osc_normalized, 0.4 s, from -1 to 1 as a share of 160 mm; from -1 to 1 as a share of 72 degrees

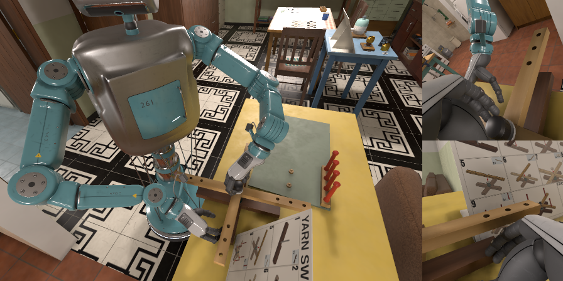R 519 -44 31, 12 68 -72, 99 -17 1, 38, tips 15 20 124, 22 73 126, 4 73 126. L 490 72 110, 0 1 -100, -2 100 1, 40, tips 15 -19 125, 21 -74 125, 4 -74 126. Base. Camera 759 -207 678, -60 41 -69, 59 81 -4

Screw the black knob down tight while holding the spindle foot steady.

[-0.002, 0.000, -0.001, 0.000, 0.000, 0.000, 0.19, 0.000, 0.000, 0.000, 0.000, 0.000, 0.000, 0.000, 0.003, -0.007, 0.005, -0.008, -0.007, 0.001, 0.000, 0.617, 0.17, 0.000, 0.000, 0.000, 0.000, 0.000, 0.000, 0.000, 0.000, 0.000, 0.000, 0.000, 0.000]
